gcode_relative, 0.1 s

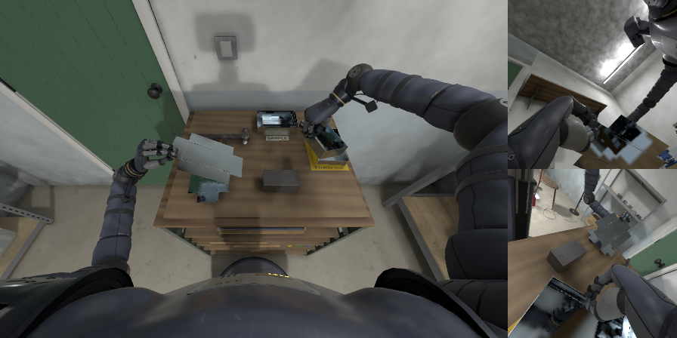R 582 -217 156, -1 1 -100, -30 95 1, 0, tips 15 38 124, 22 51 125, 9 51 124, -10 42 57, -22 41 52. L 452 247 209, 20 -98 -3, -1 3 -100, 0, tips 15 -42 122, 23 -53 125, 7 -53 125, -10 -43 56, -22 -42 51. Base. Head 0 56. Camera 122 0 616, 56 0 -83, 0 -100 0

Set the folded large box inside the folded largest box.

T1 G91 G1 X14.5 Y-9.4 Z-3.7 A0.1 B0.0 C-4.8 S0.0
